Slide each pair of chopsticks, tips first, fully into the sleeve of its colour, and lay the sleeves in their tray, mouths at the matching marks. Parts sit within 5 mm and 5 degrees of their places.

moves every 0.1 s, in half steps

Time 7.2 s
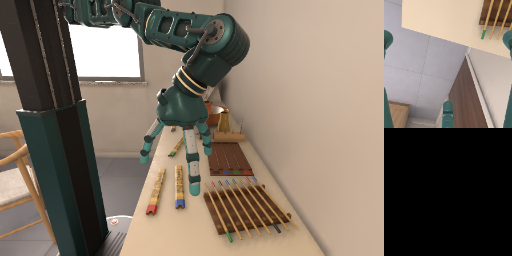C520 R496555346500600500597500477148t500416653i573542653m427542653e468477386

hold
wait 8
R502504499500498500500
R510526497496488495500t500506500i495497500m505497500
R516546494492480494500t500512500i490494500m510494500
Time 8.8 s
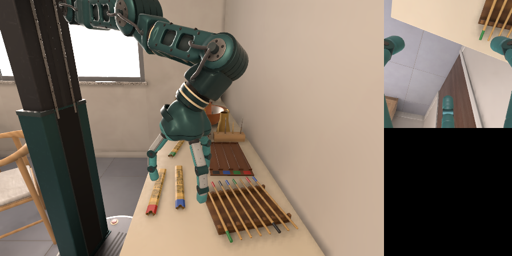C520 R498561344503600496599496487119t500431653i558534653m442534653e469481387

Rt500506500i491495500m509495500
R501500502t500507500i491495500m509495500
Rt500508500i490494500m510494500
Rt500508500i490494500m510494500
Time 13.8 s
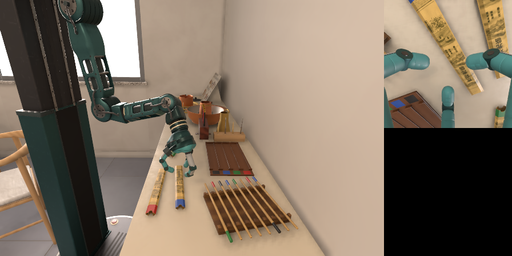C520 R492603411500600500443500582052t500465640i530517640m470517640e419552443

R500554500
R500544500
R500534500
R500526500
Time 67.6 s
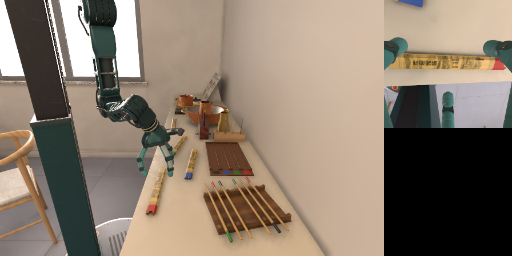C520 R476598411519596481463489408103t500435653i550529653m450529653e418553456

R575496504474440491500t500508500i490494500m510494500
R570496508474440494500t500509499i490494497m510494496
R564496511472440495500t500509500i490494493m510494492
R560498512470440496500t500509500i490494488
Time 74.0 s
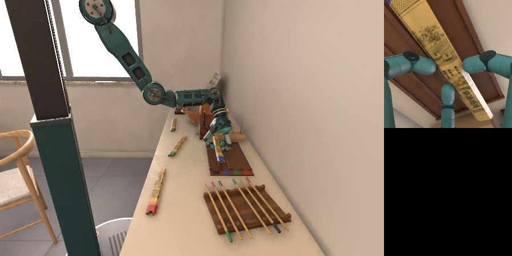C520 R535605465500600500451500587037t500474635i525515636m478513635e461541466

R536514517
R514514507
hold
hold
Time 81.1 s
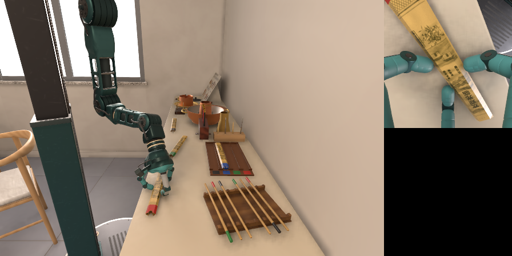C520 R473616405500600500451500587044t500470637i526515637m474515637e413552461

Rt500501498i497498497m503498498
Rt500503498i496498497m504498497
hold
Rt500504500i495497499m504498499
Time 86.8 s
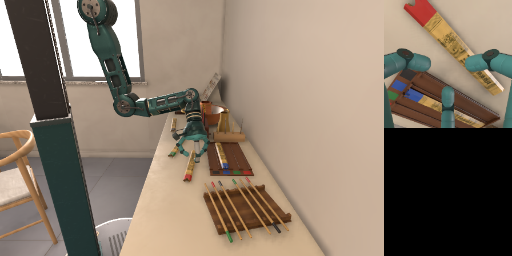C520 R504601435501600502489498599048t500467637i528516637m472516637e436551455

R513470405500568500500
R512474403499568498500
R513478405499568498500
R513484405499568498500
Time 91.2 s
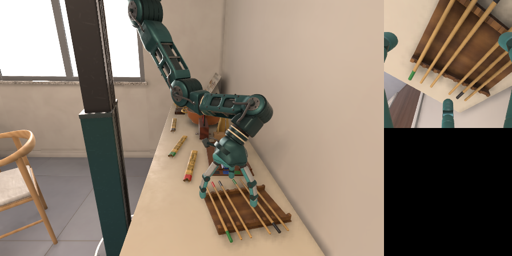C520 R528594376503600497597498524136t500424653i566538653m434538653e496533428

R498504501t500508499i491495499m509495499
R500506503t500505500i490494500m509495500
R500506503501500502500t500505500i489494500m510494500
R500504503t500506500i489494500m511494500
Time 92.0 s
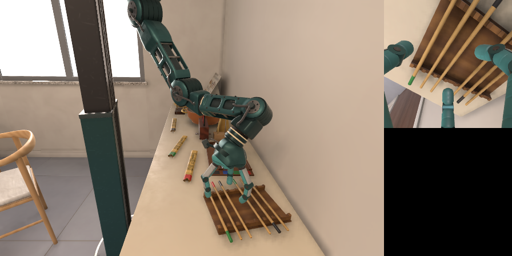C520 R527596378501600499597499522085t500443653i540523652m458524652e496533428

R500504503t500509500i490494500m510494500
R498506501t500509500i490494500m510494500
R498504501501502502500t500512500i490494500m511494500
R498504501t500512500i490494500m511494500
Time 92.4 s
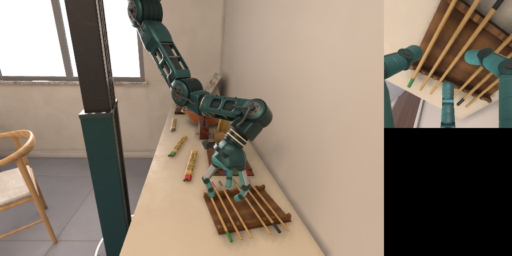C520 R527596378501600499598500522058t500455653i528516652m470517653e497532428

R500504503t500512500i490494500m511494500
R500504503t500512500i491495500m510494500
R500504500t500512500i495497500m505497500
R500504500t500512500i497498500m504498500
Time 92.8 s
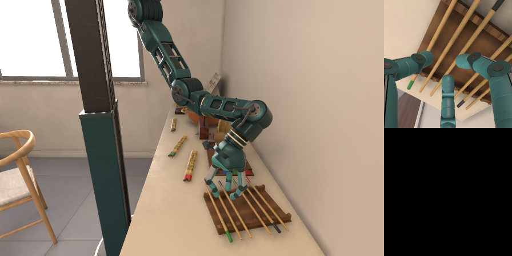C520 R527597378500600499598500522030t500471653i518510653m482510653e497532428

R500504500t500502499i496498498m504498498
R498504501t500509496i486492493m515492493
R498504501t500505500i500500501m501500500
R498504501t500506499i495497498m505497498
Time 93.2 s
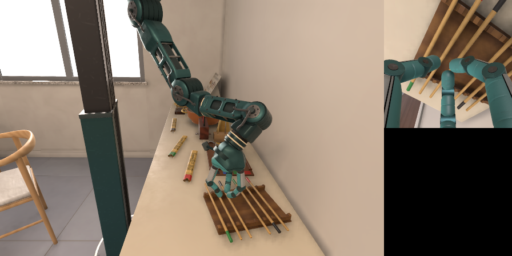C520 R527598378500600499598500522011t500481651i510506649m491505649e497533428

R500504500t500497502i506504503m493504503
R500504500t500500501i502501500m498501501
R501504502i505503502m495503502
R500504503501500502500
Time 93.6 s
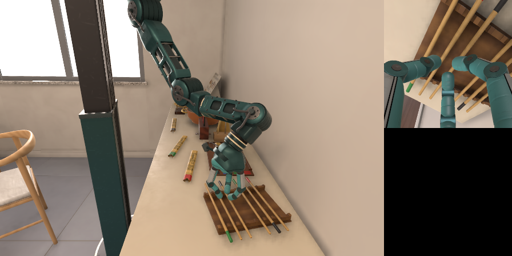C520 R527599378500600499598500521017t500481652i514508651m486508651e497532428

R498504501
R500504500
R500504500
R500504500
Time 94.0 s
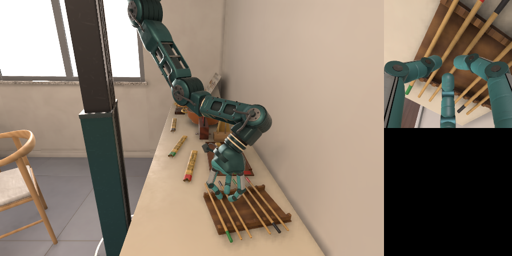C520 R527600379500600500598500522019t500482652i516509652m484509652e497532428

hold
hold
hold
R498516501500502500500
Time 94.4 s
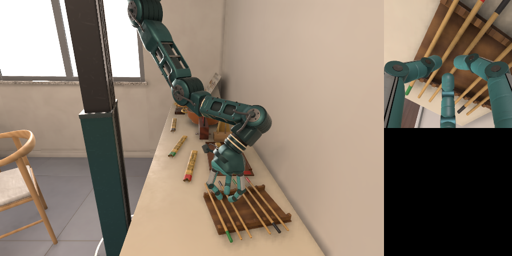C520 R527601379500600500598500521020t500482652i516509652m484509652e497532428

R497532500
R497534500
R500524500
R498514501
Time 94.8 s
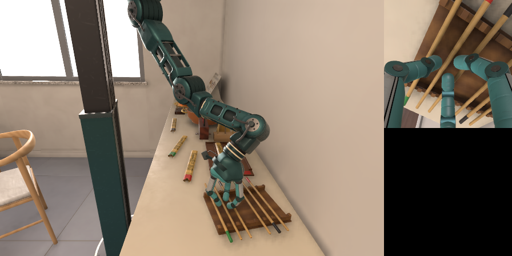C520 R526607379500600500598500521020t500482652i516509652m484509652e498531426

hold
hold
hold
Rt500507501i495497501m505497501
Rt500512497
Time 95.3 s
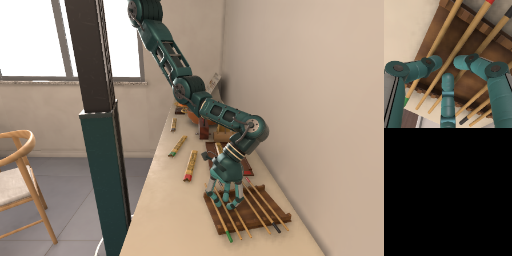C520 R526607379500600500598500521017t500483653i515509653m485509653e498531426

Rt500514496i494497500m506497500
Rt500513495
Rt500514494i497498499m503498499
Rt500513494i496497499m504498499
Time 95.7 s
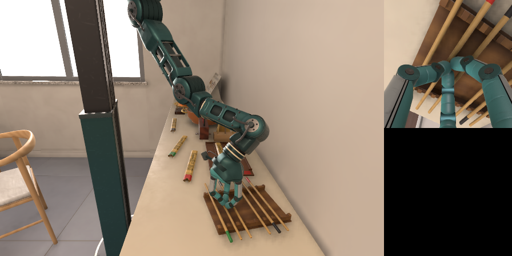C520 R526607379500600500598500521003t500496650i511506654m489506653e498531426

Rt500514493i494496497m506497498
Rt500515491i492495496m508495496
Rt500517489i490494494m510494495
Rt500518487m511494494
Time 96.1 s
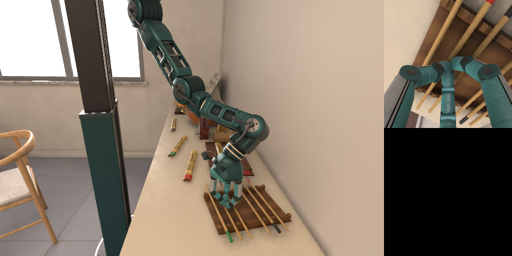C520 R526607379500600500598500521002t500497650i511506654m489506654e498531426

hold
hold
R500480500500504500500
R500460497499510498500
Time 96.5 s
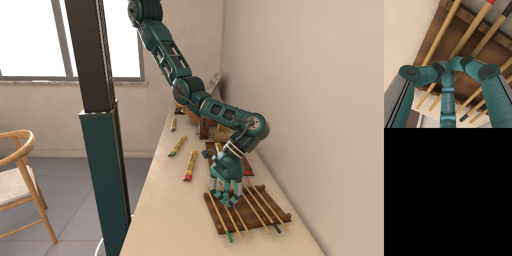C520 R526604379500600500598500519002t500497650i511506654m489506654e498531427

R507456478494526490500
R513464460487544482500
R515472447484554475500
R512482450486556475500
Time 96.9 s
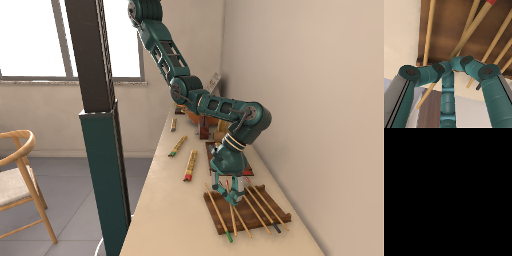C520 R529597370512599489598487488002t500497650i511506654m489506654e496530424

R506488458490560477500
R500492469493562480500
R495500478497562481500
R492502481500562482500
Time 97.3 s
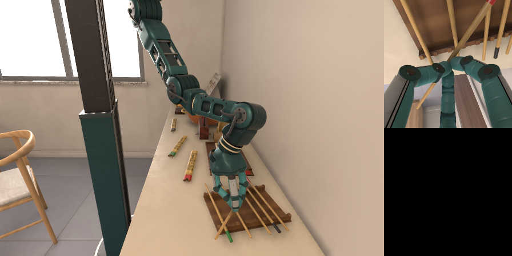C520 R529596364518596478581472448002t500497650i511506654m489506654e493529420

R488502484503562482500
R485504489504562483500
R482504492507562484500
R480504496508562485500
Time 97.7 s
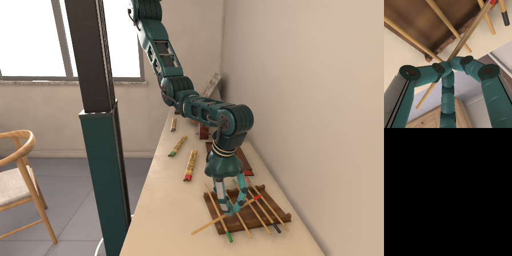C520 R526597361519594473546467418002t500497650i511506654m489506654e489530418

R479504500511562488500
R477504504514562488500
R475502505514562488500
R472502508515562490500
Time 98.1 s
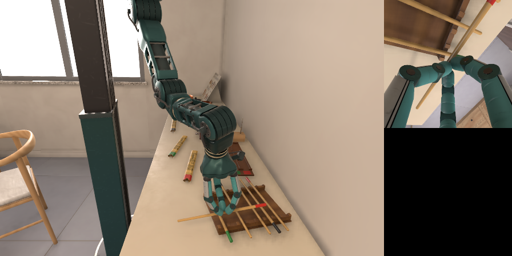C520 R521597362514595474503473404002t500497650i511506654m489506654e483533418

R469502513516562491500
R466500519518562493500
R464500523519562494500
R461500525522562495500
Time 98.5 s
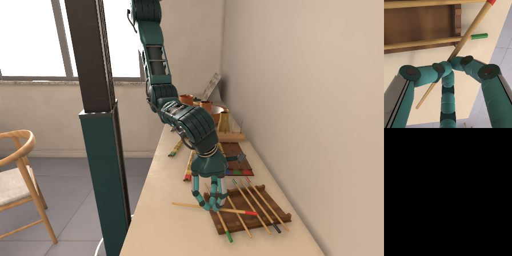C520 R514598366509598482459487410002t500497650i511506654m489506654e477537421

R458502531521562497500
R453504535521562500500
R455506536520562502500
R456506532518562503500
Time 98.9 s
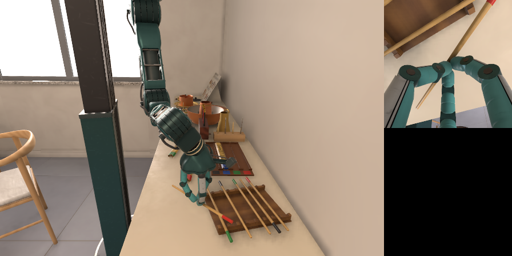C520 R504599374504600494423499436002t500497650i511506654m489506654e470542428

R463510524513562502500
R469512516507564502500
R474514507504566502500
R477514501501564502500
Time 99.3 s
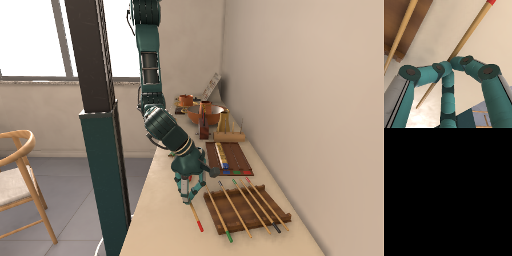C520 R498601376501600498403500478002t500497650i511506654m489506654e465547436

R480516498498560501500
R484516500497554500500
R489524499500538500500
R492530499500522500500
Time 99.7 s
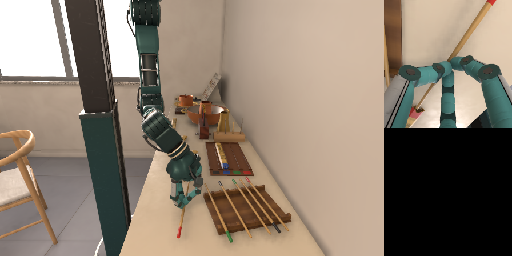C520 R495605376500600498401500511002t500497650i511506654m489506654e462549443

R496522501498510501500
hold
hold
hold
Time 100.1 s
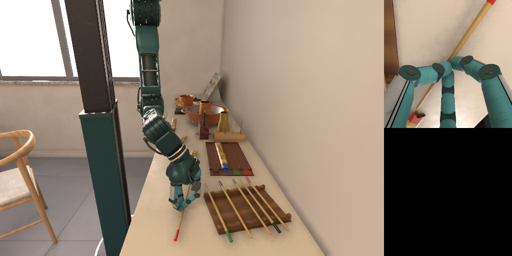C520 R495607376499600497401500514002t500497650i511506654m489506654e462550444

R493506514
R487512527502498499500
R483512533
R487508527
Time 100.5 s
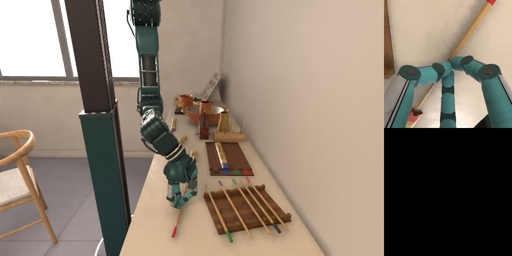C520 R492609381500600498401500513002t500497650i511506654m489506654e461551449

R493506522
R500504518
R502502517
R502502517
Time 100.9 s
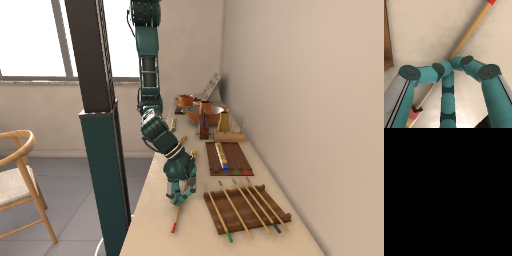C520 R492610385500600498401500513002t500497650i511506654m489506654e460552453

R501502520
R504500523
R504500526
R504500526
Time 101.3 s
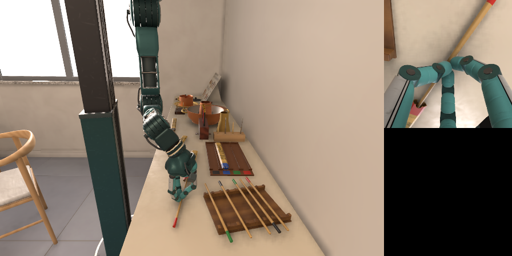C520 R492610390500600498401500513002t500497650i511506654m489506654e459552457

R503500519
hold
hold
hold
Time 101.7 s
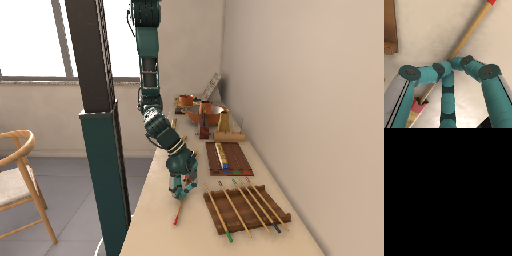C520 R493610392500600498401500513002t500497650i511506654m489506654e459552459

Rt500509494i495497497m506497497
Rt500499500i499500500m501500500
Ri501501500m499501500
Rt500498500i502501500m498501500
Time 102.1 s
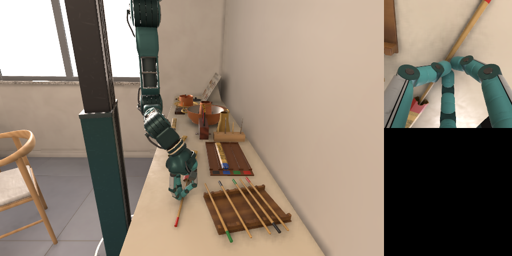C520 R493610392500600498401500513003t500496650i511507654m489506654e459552459

Rt500492501i504503499m496503499
Rt500485502i508504499m492504499
Rt500486502m493504499
Rt500491501
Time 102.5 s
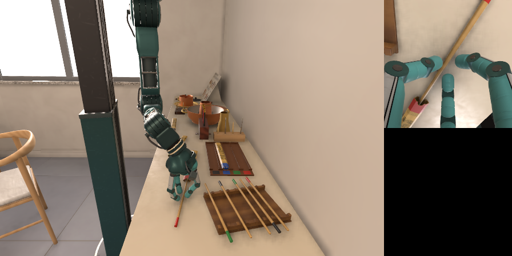C520 R493610392500600498401500513024t500481652i518510653m482510653e459552459

Rt500496501
hold
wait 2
R498484483500496500500t500495500i504502500m496502500
R499470462500488500500t500489500i509505500m491505500
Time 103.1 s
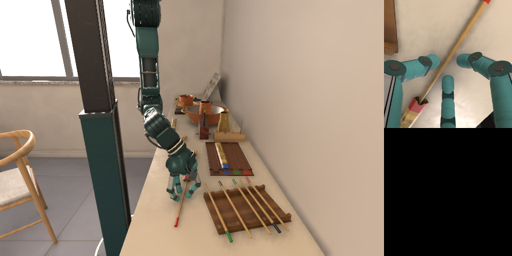C520 R493609391500600498401500512029t500477653i520512653m480512653e459552458

R498470430503472500500t500486500i512507500m488507500
R496482409503456500500
R493502411503448500500
R493520430503446500500t500498500
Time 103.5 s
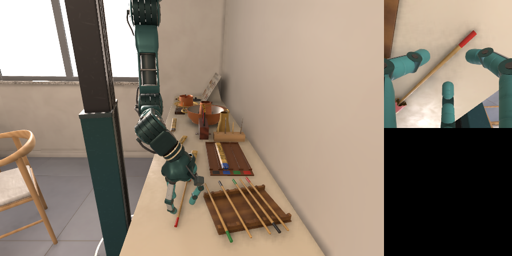C520 R492606375500600499401500485056t500464653i531518653m469518653e462547437

R493526456501456502500
R496524474500470500500
R499520496500486500500
R499514508
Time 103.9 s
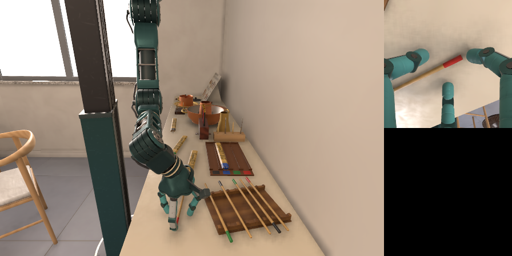C520 R491610368500600501407500462057t500463653i532518653m468518653e464542425

R501508520
R502502530
R506500550
R506502569
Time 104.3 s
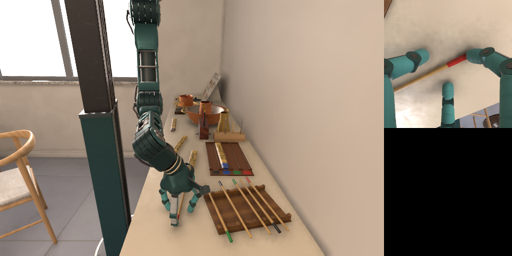C520 R491611374500600500407500462057t500463653i532518653m468519653e463545432

R509502582
R509500587
R507500589
R506500587
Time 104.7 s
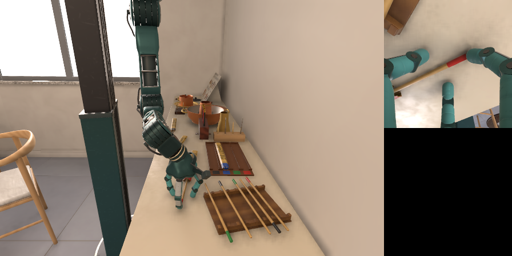C520 R493612392500600500407500462057t500463653i532518653m468519653e461551449

R509502587
R509502584
R508500577
R508498567
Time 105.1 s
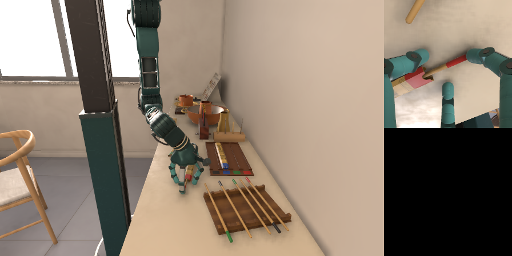C520 R495612409500600500407500462057t500463653i532518653m468519653e457553465

R507498557
R505496549
R503494521
R499490496
